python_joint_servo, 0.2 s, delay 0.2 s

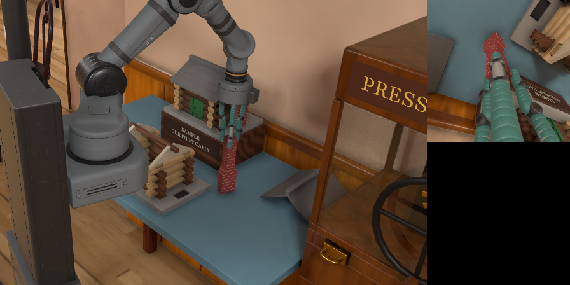R joints -67 71 39 101 -11 47 74, 506 119 191, 0 1 -100, -100 2 0, 34. Torso joints 863. Base. Camera -308 -1050 997, 47 73 -50, 86 -51 7
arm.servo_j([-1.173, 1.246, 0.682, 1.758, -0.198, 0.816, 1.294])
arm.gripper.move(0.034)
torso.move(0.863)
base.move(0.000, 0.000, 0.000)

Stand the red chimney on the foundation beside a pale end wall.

arm.servo_j([-1.215, 1.294, 0.527, 1.881, -0.221, 0.854, 1.220])
arm.gripper.move(0.023)
